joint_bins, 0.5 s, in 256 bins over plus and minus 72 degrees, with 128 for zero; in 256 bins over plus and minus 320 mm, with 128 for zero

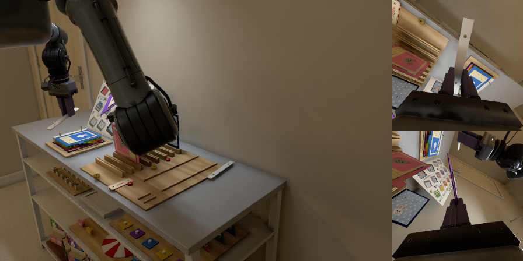R joints -21 34 -18 119 -17 6 73, 408 -91 301, 67 74 -7, -41 45 79, 5. L joints 74 40 -99 112 -74 -24 160, 406 170 217, 11 0 -99, 0 100 0, 19. Torso joints 633. Base. Camera -503 -701 555, 88 34 -34, 35 -94 -1

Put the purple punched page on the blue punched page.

112 111 125 126 140 133 134 1 128 128 128 128 128 128 128 42 128 128 128 128
